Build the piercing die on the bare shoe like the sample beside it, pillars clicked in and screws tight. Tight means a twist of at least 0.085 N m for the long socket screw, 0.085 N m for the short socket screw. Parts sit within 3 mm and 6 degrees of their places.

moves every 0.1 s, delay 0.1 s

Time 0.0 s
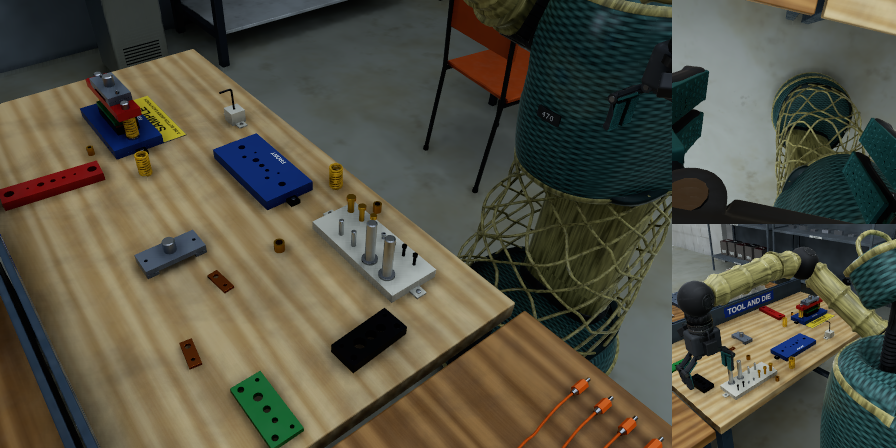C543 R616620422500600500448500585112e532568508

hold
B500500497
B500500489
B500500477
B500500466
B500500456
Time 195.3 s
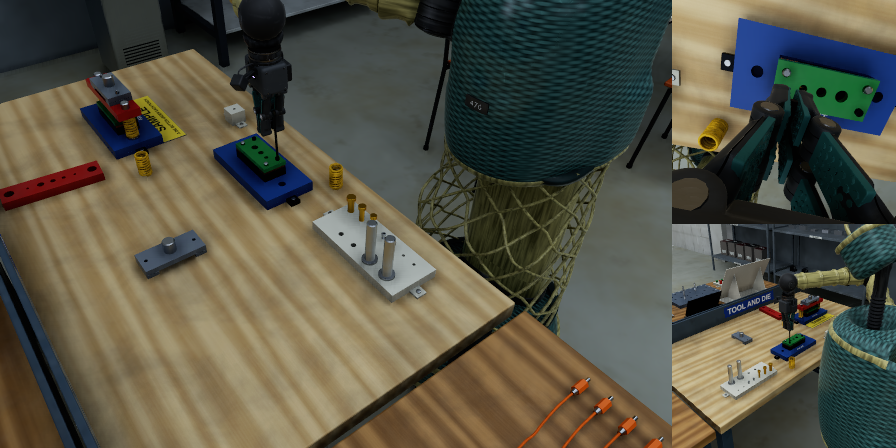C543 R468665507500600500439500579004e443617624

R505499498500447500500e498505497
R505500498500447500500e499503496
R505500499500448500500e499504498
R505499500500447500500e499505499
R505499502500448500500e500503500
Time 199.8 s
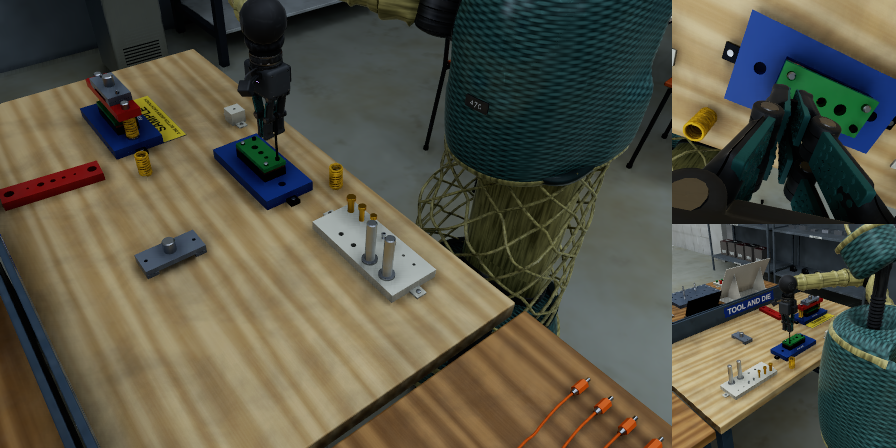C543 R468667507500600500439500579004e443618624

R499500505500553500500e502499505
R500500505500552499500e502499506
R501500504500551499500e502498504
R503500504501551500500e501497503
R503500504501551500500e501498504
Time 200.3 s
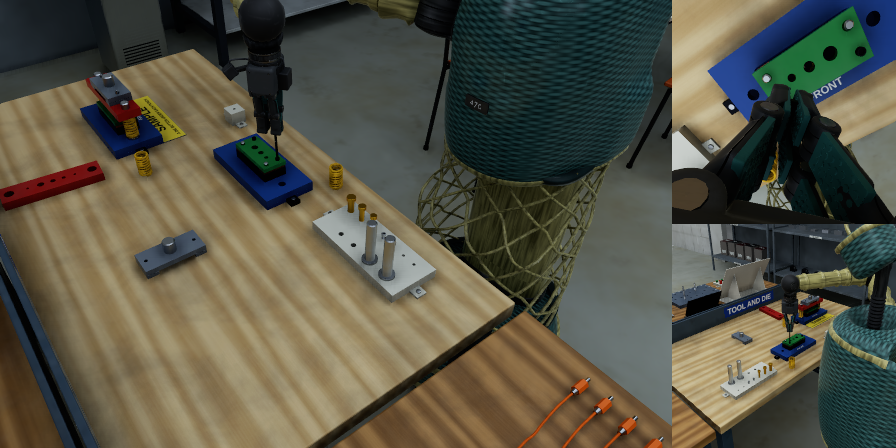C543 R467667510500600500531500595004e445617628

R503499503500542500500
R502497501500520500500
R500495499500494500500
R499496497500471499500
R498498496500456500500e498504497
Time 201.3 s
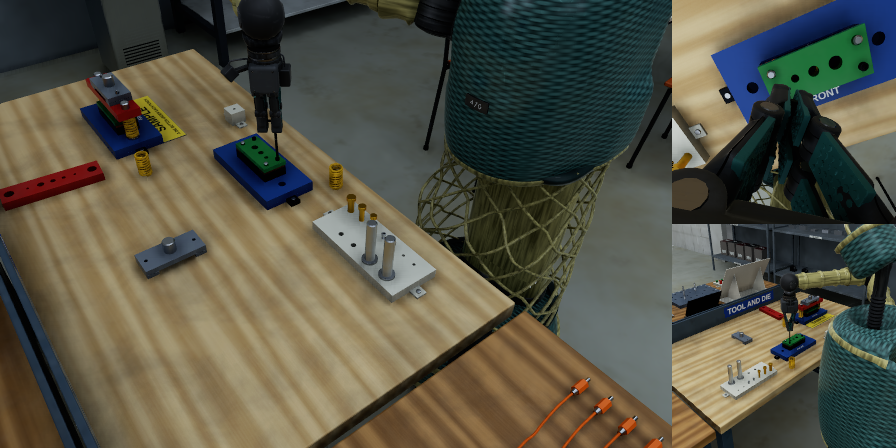C543 R467666509500600500493500600004e444617626

R503499495500448500500e498502494
R504500496500447500500e498503495
R504500497500447500500e498504497
R505500497500448500500e498504496
R505500498500448500500e499502497
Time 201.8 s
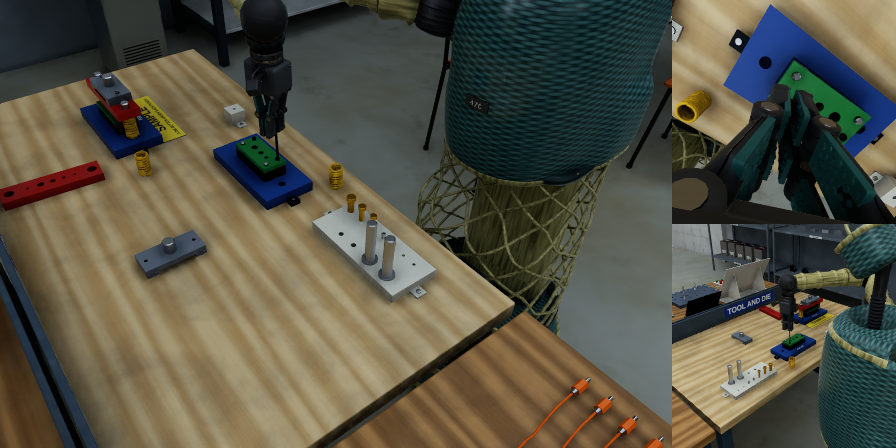C543 R469666506500600500413500549004e443618623

R505499499500447500500e499503499
R506499501500447500500e500503499
R506500502500447500500e500503500
R505500502500448500500e500503500
R504499503500448500500e500504502
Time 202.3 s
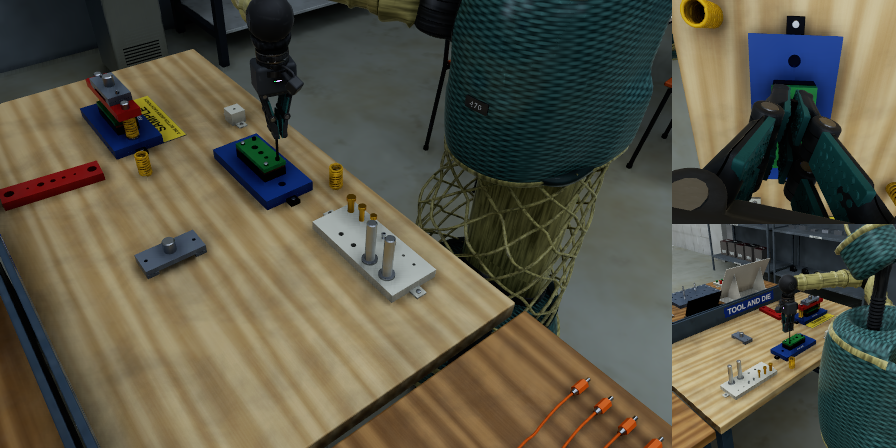C543 R471666506500600500411500454004e443620622

R503500504500448500500e501504503
R502500504500448500500e501504503
R501500504500450500500e501504503
R501499504500450500500e501503504
R500500505500450500500e502503504
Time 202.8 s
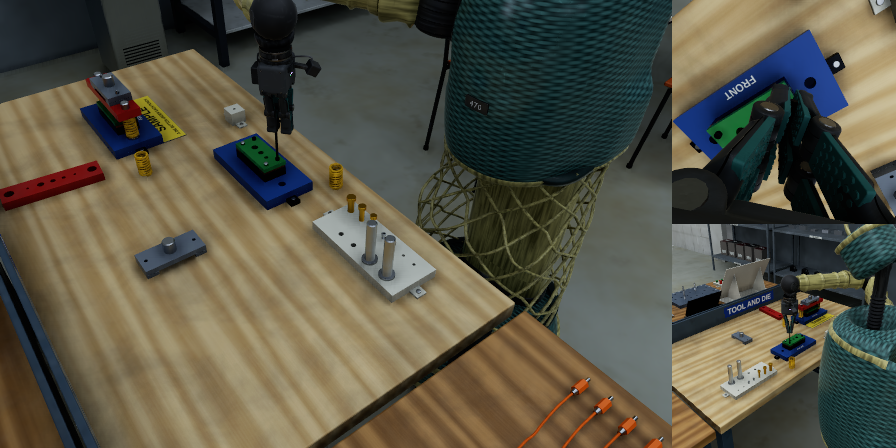C543 R473666508500600500488500401004e443622624

R499500505500449500500e501506506
R498499504501449500500e500505505
R497500503501449500500e500504503
R497500502500450500500
R497500502500456500500
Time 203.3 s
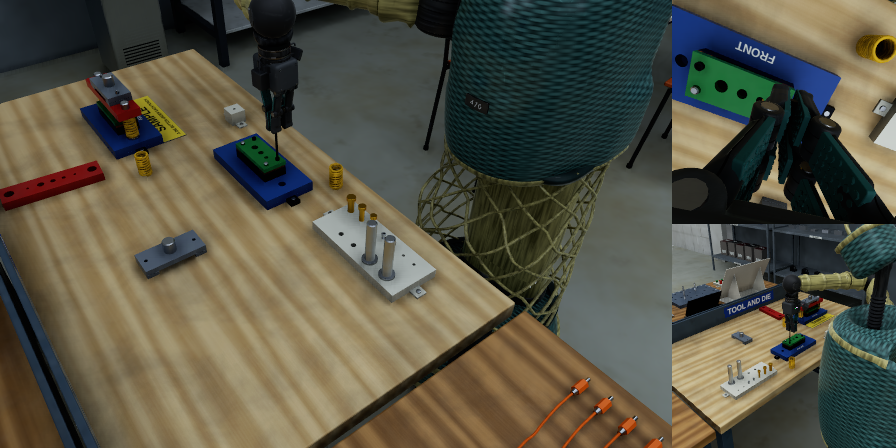C543 R472666511500600501574500432004e443625626

R499503501500475500500
R500505500
R501503500500499500500
R501501500
hold
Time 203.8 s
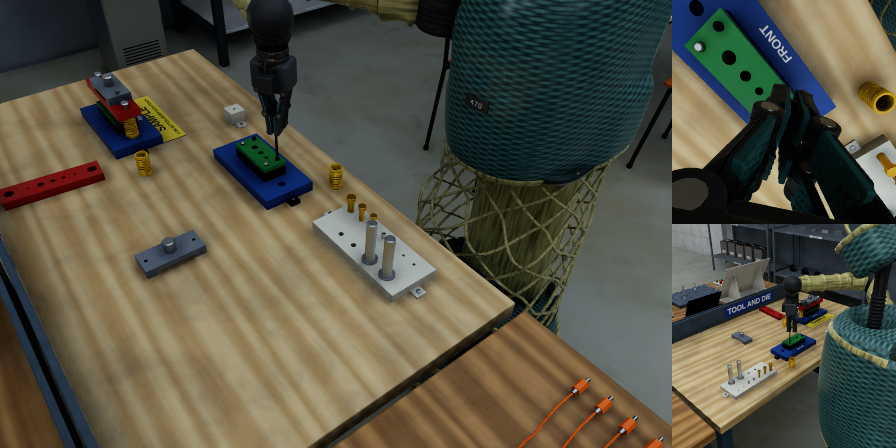C543 R471667511500600500595500467004e444625627

hold
R502500499500517500500e499504499
R503500498500534500500
R504500497500543500500
R504500497500548500500e499497496
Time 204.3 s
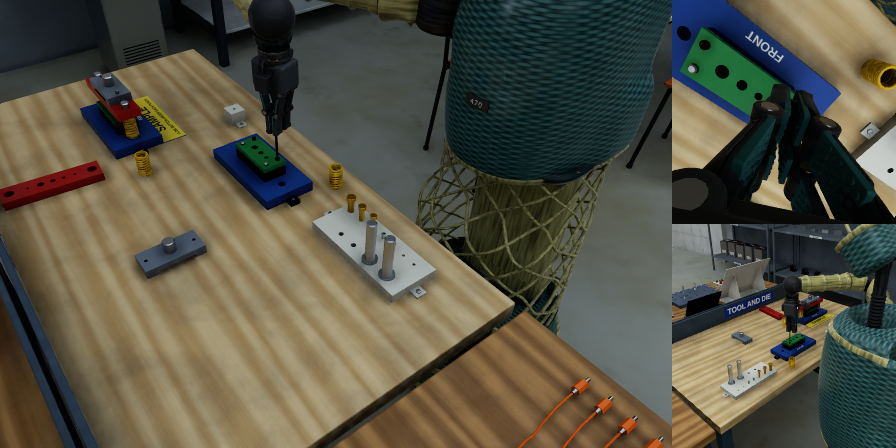C543 R472667511500600500584500445004e443625627

R503500496500550500500e499499496
R502500495500550499500e499497496
R502500495500551500500e499496494
R501500495500551500500e499496495
R500500495500550500500e499497496
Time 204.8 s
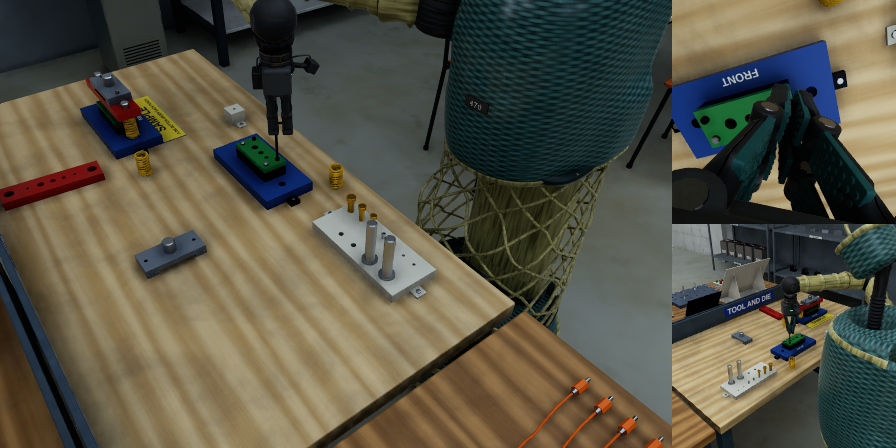C543 R473667509500600500496500400004e443623624

R499500495500550500500e499496496
R498500496500551500500e499498498
R498500496500552500500e500496497
R497500497500552500500e500497498
R496500498500553500500
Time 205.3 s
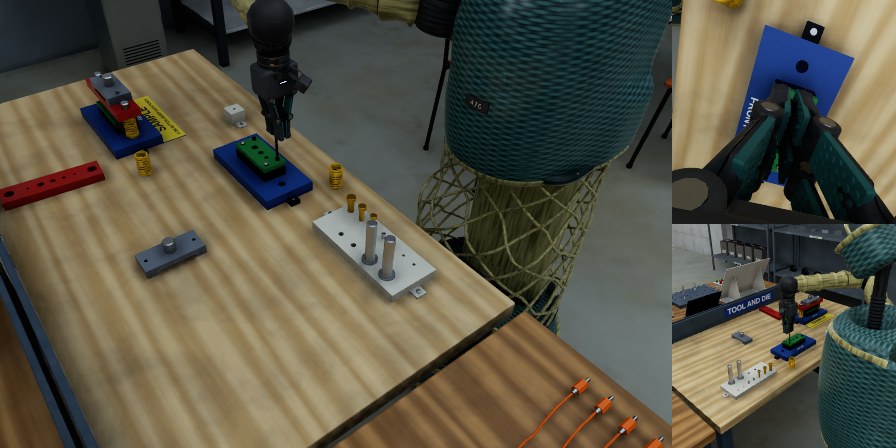C543 R472667506500600500416500446004e442621623

R496500499500553500500e501495501
R496500500500553501500e501496501
R496500500501553500500e500498501
R496500501500553500500e501497501
R496500502500553500500e501499504
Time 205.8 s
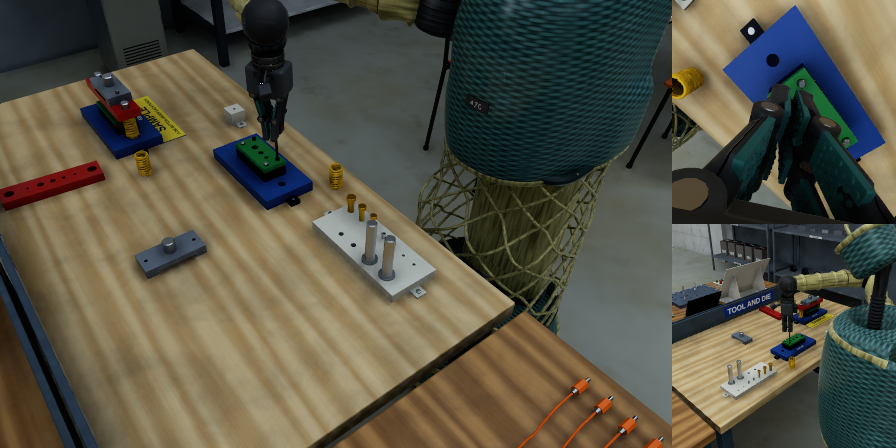C543 R469667506500600500409500541004e443619623

R497500503500553500500e502497504
R498500504500553500500e502498505
R499500504500553500500e502498505
R499500505500551500500e502498505
R500500504500544500500e502497504
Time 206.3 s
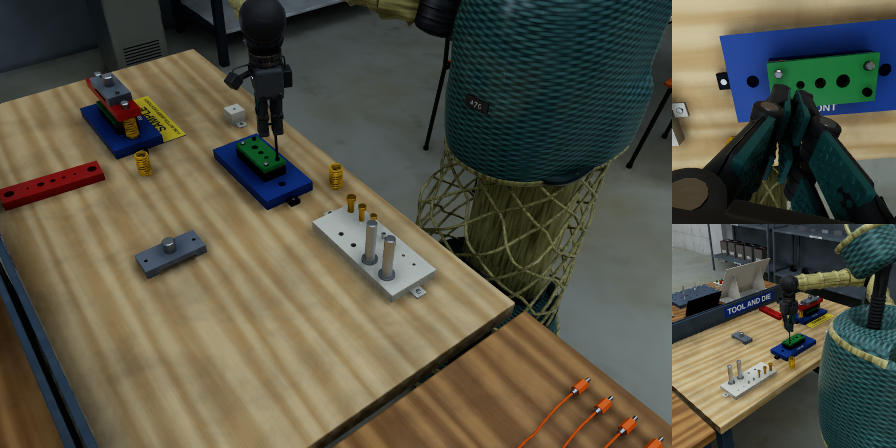C543 R467667508500600500484500599004e444618626

R501500503500533500500e502497503
R501500502500525500500
R501500502500522499500
R501500502500521500500e500502502
R502500501500521500500
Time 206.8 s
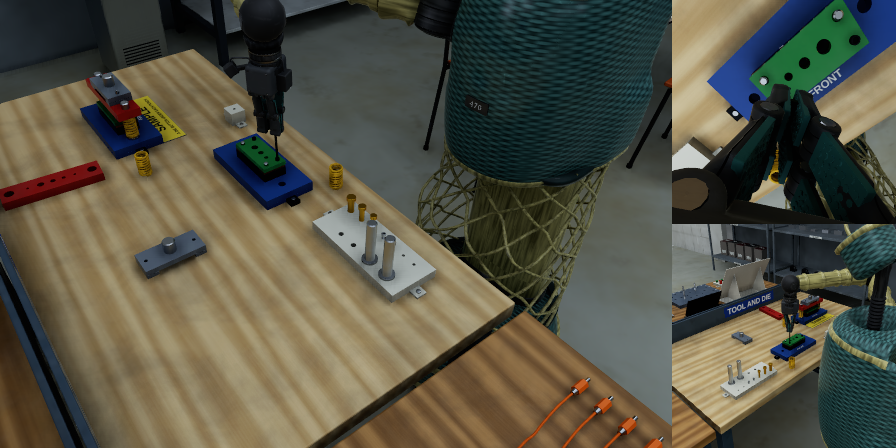C543 R467667510500600500539500592004e445617628

R501500501500519500500
R501500501500513499500
R500500499500496500500
hold
hold
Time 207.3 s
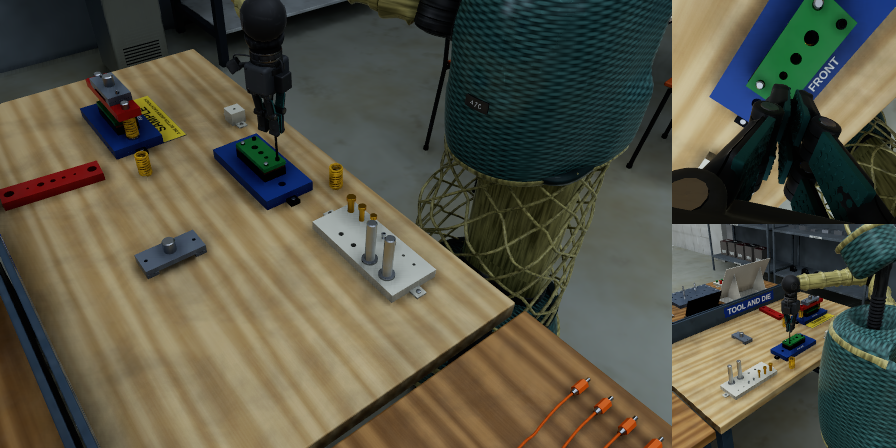C543 R468667510500600500553500585004e445617628

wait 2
R501496500
R500492501
R497486507500499500500
R493483515500495500500
R486488527500488500500e510508529
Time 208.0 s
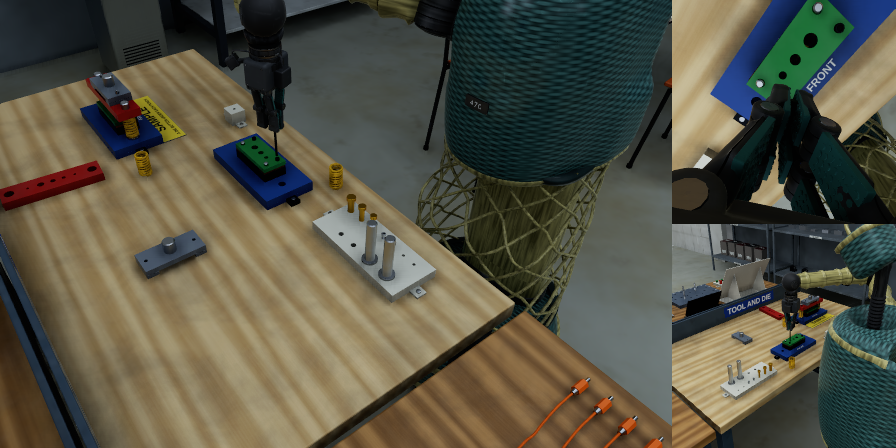C543 R467664511499600500552500586004e445615629

R481496537500481500500
R478502543501477500500
R477503545501475500500
R476504546501475500500
R476506546500475501500
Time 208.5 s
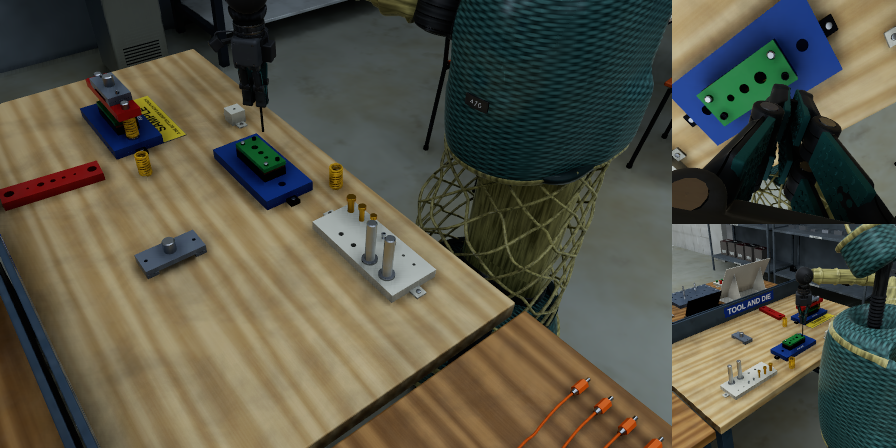C543 R457662531500600500519500598004e455621650

R477508545500475501500
R477509545501475500500
R477508544501475500500
R478508542501476501500
R481507537501479501500
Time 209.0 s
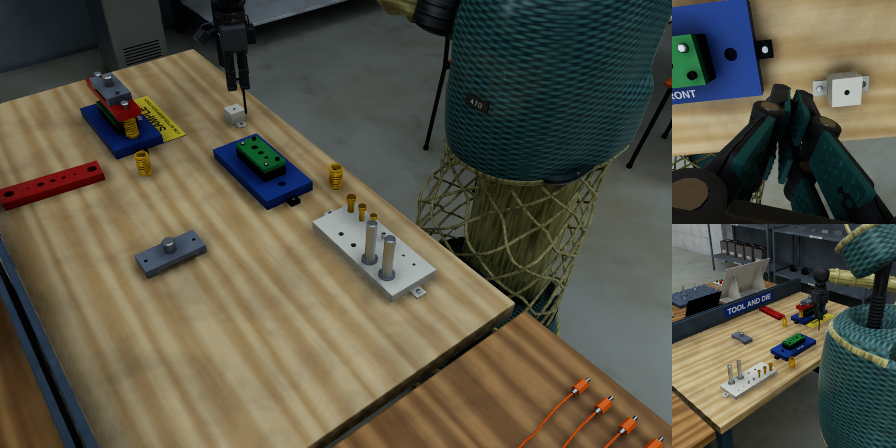C543 R444666556500600499472501596004e470628672

R485506530501483500500
R488504523501487500500
R491502516500490501500
R496501508
R499500502500498500500
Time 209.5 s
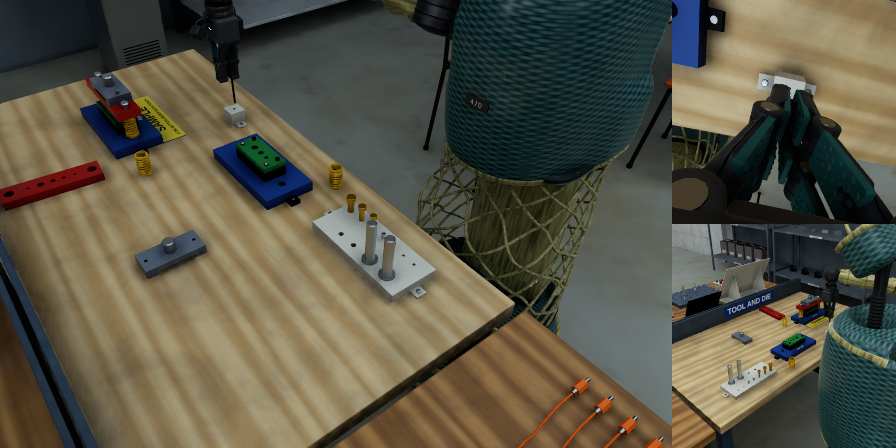C543 R436669572500600500445500583004e480633682

hold
R501499499
hold
hold
hold
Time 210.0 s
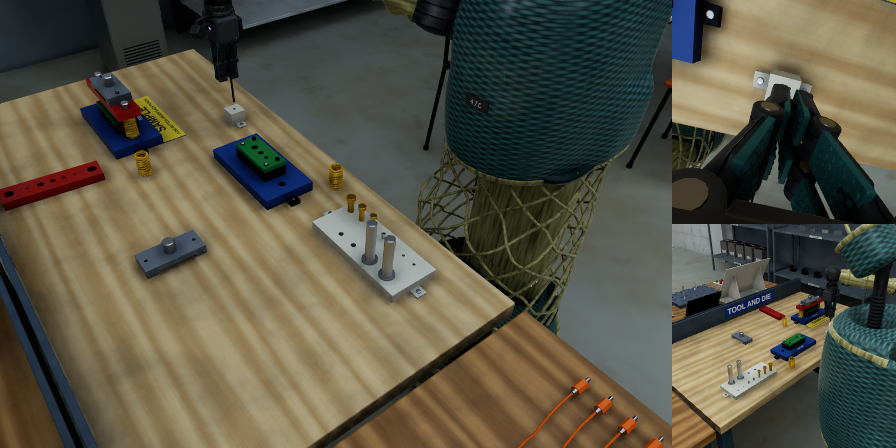C543 R436669573500600500443500582004e480633683

hold
hold
R500505499
R500510499500500501500
R500510499
R500507500
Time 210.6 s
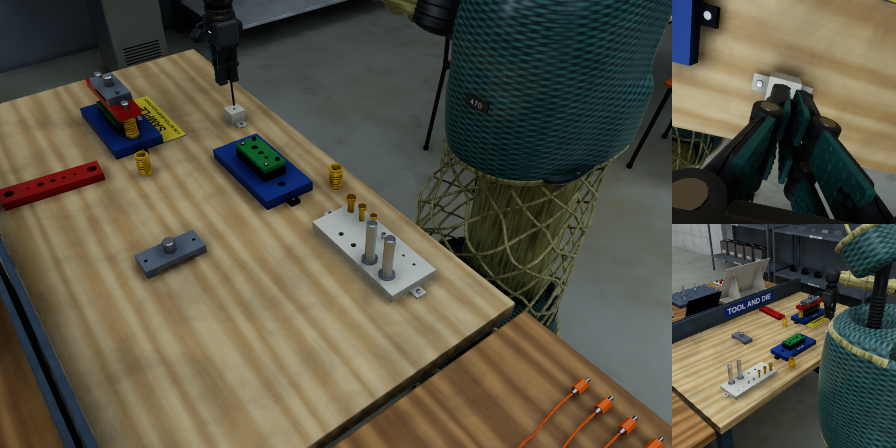C543 R436672572499600499443500582004e481633683

R501505500
R501505499
R500504499
R500504500
hold
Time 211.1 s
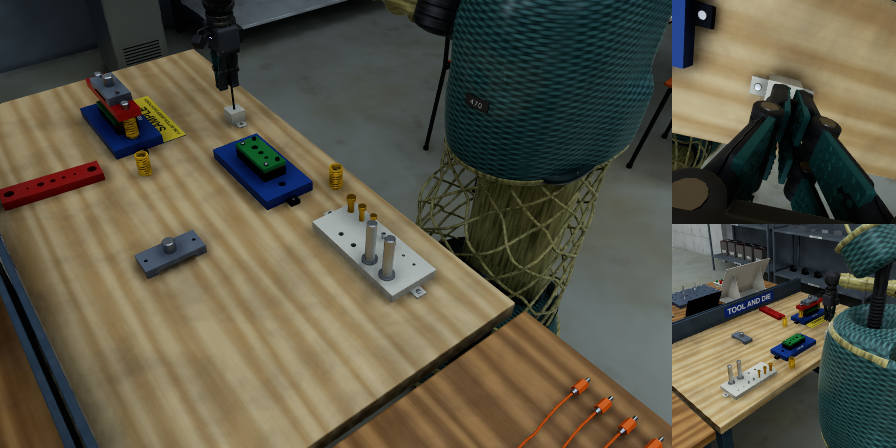C543 R435675572499600499443500583004e481633683

hold
hold
R501506499
R501513499
R500514500
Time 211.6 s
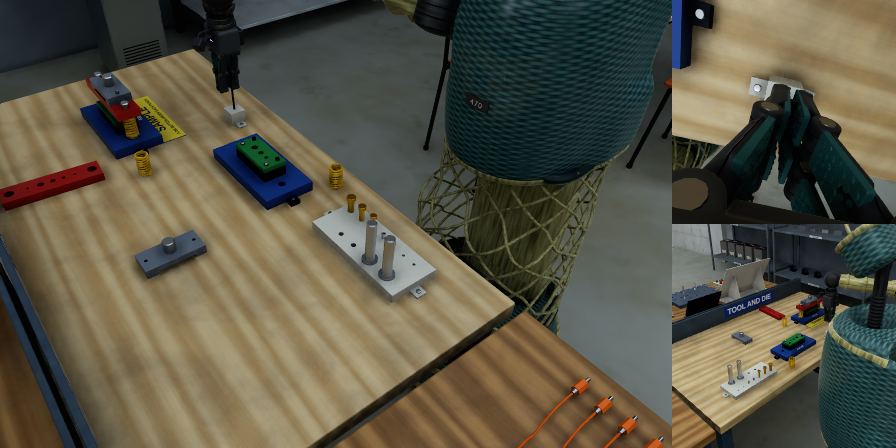C543 R436678572499600500443500583004e481633683

R500511500
R501508500
R501506499
R500503499
hold
